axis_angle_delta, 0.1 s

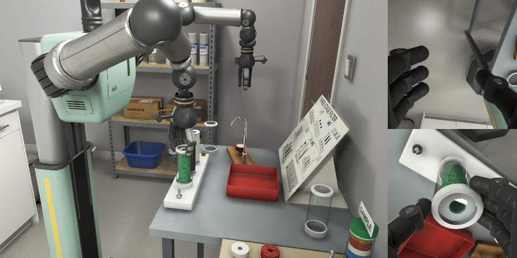R 362 -64 1020, -2 4 -100, -62 79 4, 53, tips 0 -31 144, 23 27 146, 0 39 147, -23 34 147. L 523 548 1103, 1 -1 -100, 11 -99 1, 52, tips 0 36 145, 23 -33 147, 0 -34 146, -23 -34 146. Base. Camera 572 -973 1429, -18 92 -34, 98 19 0

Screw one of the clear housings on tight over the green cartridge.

right position: 0.1 0.0 0.5; rotation: -0.67 -0.36 0.64 0.1; gripper: 5.4; thumb: 0.0 -0.1 0.0; index: 0.0 0.1 0.0; middle: 0.0 0.0 0.0; ring: 0.0 0.0 -0.1
left position: 0.0 0.0 0.0; gripper: 5.2; thumb: 0.0 0.1 0.0; index: 0.0 0.0 0.0; middle: 0.0 0.0 0.0; ring: 0.0 0.0 0.0
base: 0.0 0.0 0.0
